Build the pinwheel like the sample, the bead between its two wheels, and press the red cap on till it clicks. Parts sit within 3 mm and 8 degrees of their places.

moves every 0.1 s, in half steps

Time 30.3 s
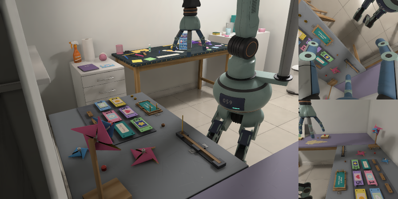C524 R548556505501600500577500436142t500418647i571541647m429541647e622471544

hold
B503499500
B512497500
B525493500
B537489500
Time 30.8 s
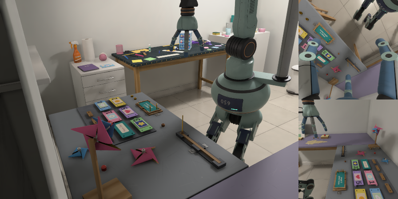C524 R543555502500600500577500436142t500418647i571541647m429541647e618471541

B547487500
B553485500
B558483499
B561482499
B562482500
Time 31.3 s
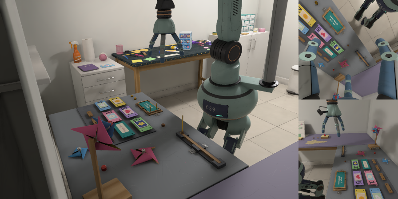C524 R515556484501600500577500436142t500418647i571541647m429541647e593471524

B559484500
B553485500
B546487500
B537489500
B526493500
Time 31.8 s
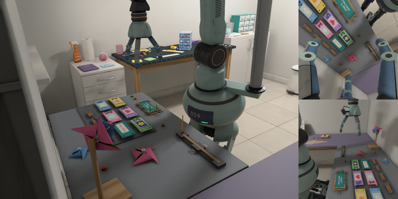C524 R493556468501600501577500436142t500418647i571541647m429541647e569471507

B513496500
hold
hold
hold
hold
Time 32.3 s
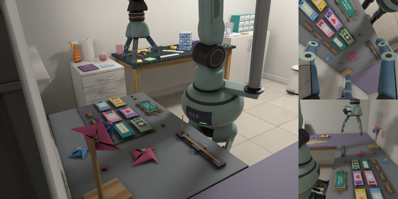C524 R492556468501600500577500436142t500418647i571541647m429541647e566471506

hold
hold
hold
hold
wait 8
R500510482t500512500i490494500m510494500
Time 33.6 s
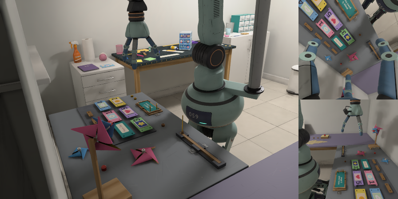C524 R492556467501600500577500436142t500418647i571541647m429541647e566471505

R503520464
R501538448500502500500t500511500i491495500m509495500
R503552438t500507499i491495499m509495499
R504566431498502500500t500506500i491495500m509495500
R504574429498502500500t500505500i491495500m509495500
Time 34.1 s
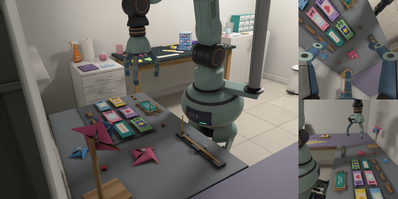C524 R493569451501600501576500435111t500435647i554531647m446531647e558473500

R502576430t500506500i490494500m510494500
R504578431498502500500t500507500i490494500m510494500
R504580431t500508500i490494500m510494500
R504578431498502500500t500508500i490494499m510494499
R502578432t500508500i490494495m510494495
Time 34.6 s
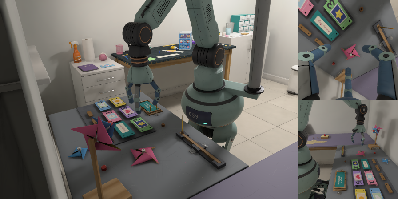C524 R494588434501600501575500434086t500444647i542524647m458524647e545480486

R502580432498502500500t500508500i490494491m510494491
R502580432t500508500i489494487m511494487
R504576433498502502500t500511495i490494490m510495490
R503566442t500512491i490495494m510495494
R502554450498502500500t500512489i492496498m508496498
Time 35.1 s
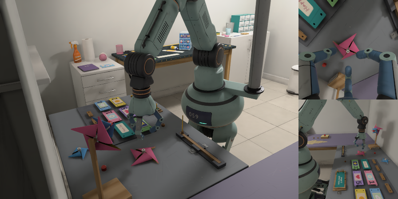C524 R495609417500600501574500433051t500459643i526515633m474515633e536492470

R501536464498502500500t500513490m505497499
R502520478t500510494
R501510488t500507497i499499500m501499500
R499504494t500505499
Rt500496502i498499499m502499499
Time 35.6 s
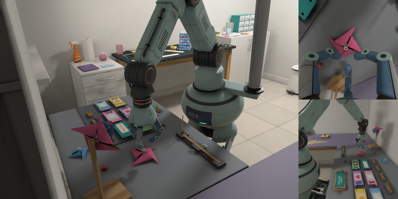C524 R495615411500600500573500432033t500474633i520512633m480512632e534496464

Rt500499500i492495495m508495495
R500500500t500503499i501500500m500500501
Ri502501501m498501501
hold
Rt500501500m498501501
hold
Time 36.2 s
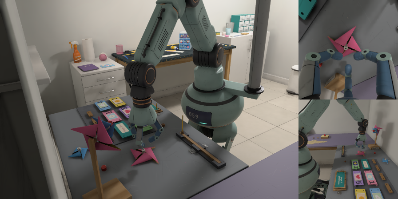C524 R495615411500600500573500432031t500477632i520511632m480512632e534496464

hold
R495512508t500501499i499499499m502499499
R492526519t500506497i492496496m508495495
R493540517t500502499i497499499m503498498
R497546508t500507497i492495495m508495495
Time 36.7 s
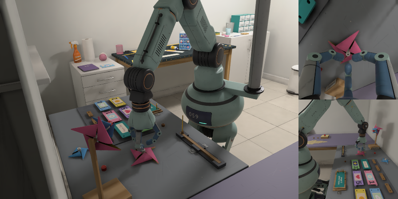C524 R494620413500600500573500432021t500480631i516509630m485509630e532498464

R498538502t500499501i500500501m500500501
R500524500t500504499i494496498m506497498
R500512500t500499502i501501503m499501503
R500506500t500504499i495497499m504498499
Rt500499502i504502503m496502503
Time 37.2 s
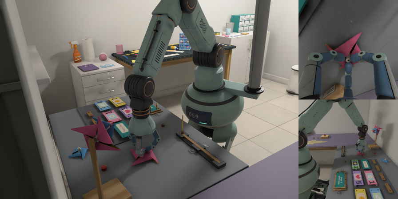C524 R493626413500600500573500432013t500483631i512507630m488507630e530501461

Rm496502503
hold
hold
hold
R500502500t500505500i496498500m504497500
R500502498
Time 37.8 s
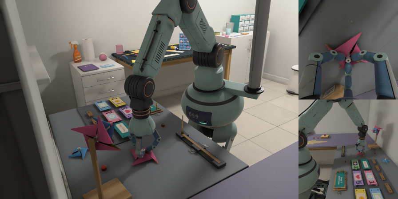C524 R493626413500600500573500432017t500484632i514508632m485508633e530501461

Rt500505500i496498500m505497499
Rt500504500i496498500m505498499
Rt500504500i496498500m505498500
Rt500499500i499500500m501500500
Rt500501498i497498497m503498497
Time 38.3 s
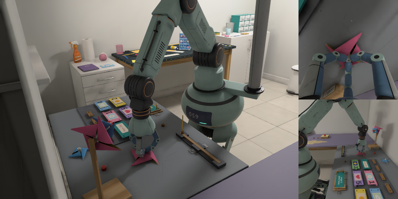C524 R493626413500600500573500432010t500487633i511507633m489506633e530501461

R500500500t500504496i494496494m506496494
R500494500t500506495i491495493m509495493
R500484500t500506497i492496495m508496495
R502468502500502500500
R506452503500506500500
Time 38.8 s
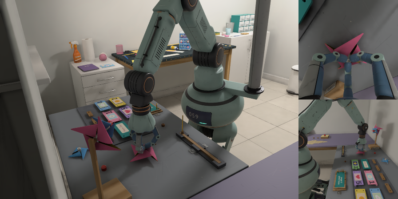C524 R494621413500600500573500431007t500489631i511506632m490505632e531499463

R517438509500506500500t500504497
R529428513500506500500
R546424520500506500500
R561430527500506498500
R575442534502506498500
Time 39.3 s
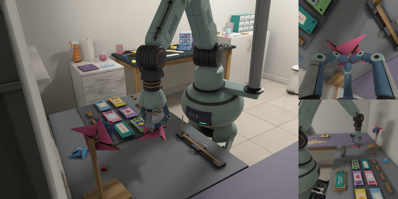C524 R505602419500600499568500427007t500489631i511506632m490504632e542487474

R584456539502506500500
R588472540502506500500
R588482540500506498500
R577494535500506498500
R561502529502506498500
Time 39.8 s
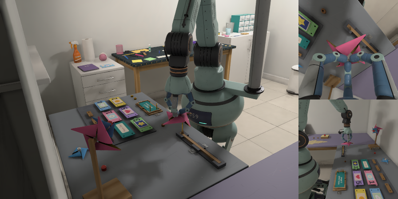C524 R527597429499600500564500423007t500489631i511506632m490504632e554477488

R542506518
R527508510500502498500
R512504505
R504502502i492495494m508498495
hold
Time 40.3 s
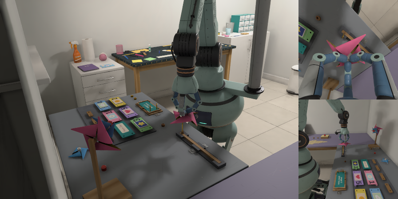C524 R533598432500600500563500422007t500489631i511506632m490505632e556476490

hold
hold
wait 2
R500500518
R501500534
R502502546
